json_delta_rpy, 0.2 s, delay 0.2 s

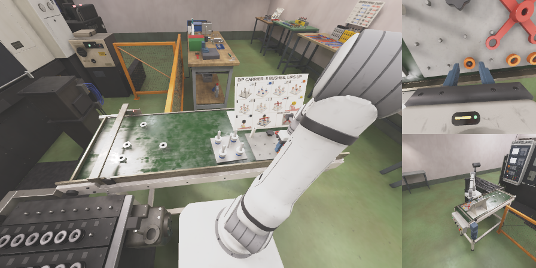R 355 -305 41, -1 1 -100, -4 -100 -1, 42. Base. Head -6 48. Camera 2 143 597, 67 -7 -74, -10 -100 0

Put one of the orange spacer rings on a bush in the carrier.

{"arm": {"position": {"x": -0.3, "y": -0.3, "z": -1.9}}}
